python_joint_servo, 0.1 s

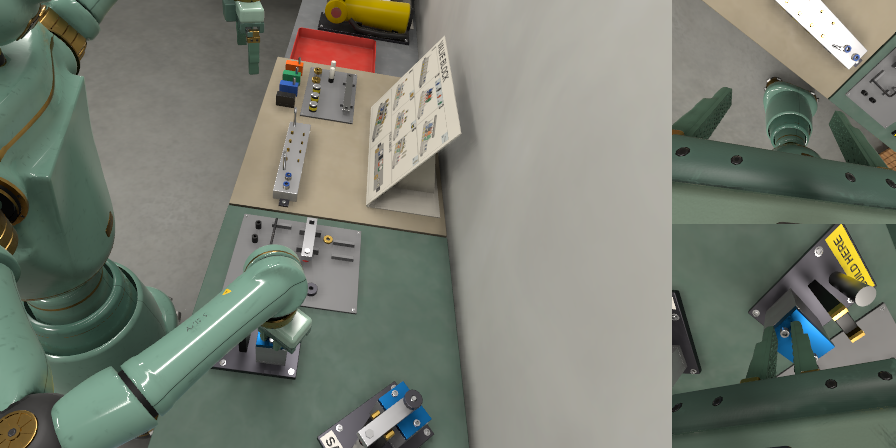R joints 101 66 -88 105 -121 109 138, 482 -343 967, 1 7 -100, -72 70 4, 17. L joints 137 47 -103 100 161 -124 106, 466 240 1146, 0 0 -100, 17 -98 0, 110. Torso joints 278. Base. Camera 447 -652 1653, 20 61 -76, 98 -16 13
right.servo_j([1.762, 1.148, -1.535, 1.824, -2.116, 1.905, 2.408])
right.gripper.move(0.017)
left.servo_j([2.386, 0.812, -1.795, 1.740, 2.802, -2.167, 1.852])
left.gripper.move(0.110)
torso.move(0.278)
base.move(0.000, 0.000, 0.000)

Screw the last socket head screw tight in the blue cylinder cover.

right.servo_j([1.765, 1.145, -1.539, 1.817, -2.113, 1.907, 2.368])
right.gripper.move(0.023)
